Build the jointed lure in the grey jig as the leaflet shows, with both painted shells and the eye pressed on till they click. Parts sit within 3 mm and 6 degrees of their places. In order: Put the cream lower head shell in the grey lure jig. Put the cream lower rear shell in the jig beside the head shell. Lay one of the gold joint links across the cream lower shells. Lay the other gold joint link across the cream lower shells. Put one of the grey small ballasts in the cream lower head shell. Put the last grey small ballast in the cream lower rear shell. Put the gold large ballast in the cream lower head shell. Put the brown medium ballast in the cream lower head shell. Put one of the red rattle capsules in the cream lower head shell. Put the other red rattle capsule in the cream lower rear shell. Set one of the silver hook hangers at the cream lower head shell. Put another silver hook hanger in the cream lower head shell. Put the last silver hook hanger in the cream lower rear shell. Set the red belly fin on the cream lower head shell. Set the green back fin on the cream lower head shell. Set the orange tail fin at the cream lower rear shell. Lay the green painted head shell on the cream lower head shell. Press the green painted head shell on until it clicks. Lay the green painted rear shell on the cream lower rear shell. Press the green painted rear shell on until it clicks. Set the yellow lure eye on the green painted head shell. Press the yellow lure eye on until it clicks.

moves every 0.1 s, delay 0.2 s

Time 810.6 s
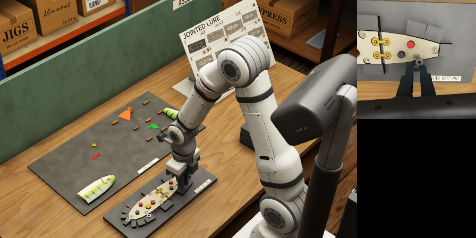C541 R504820533500600500559500581011e537679503

R500504500
R500503500
R500502500
hold
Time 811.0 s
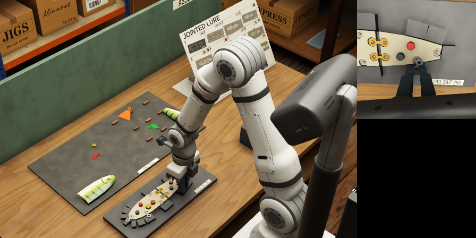C541 R504822533500600500558500581011e536680504

hold
R500498500
R500495500
R500491500
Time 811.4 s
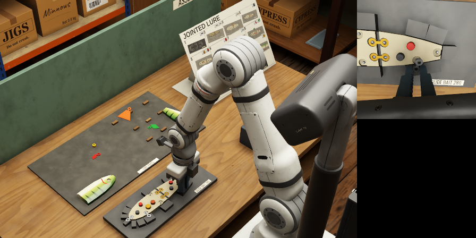C541 R504822533500600500558500581011e536680504

R500490500
R500492500
R500495500
hold
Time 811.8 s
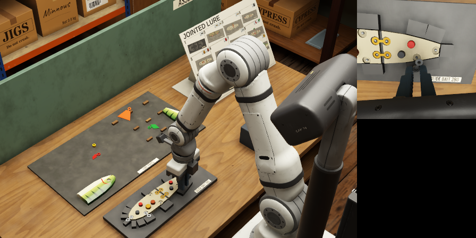C541 R504819533500600500558500581011e538678502

hold
hold
R497494502
R491488505
R476485513499500499500
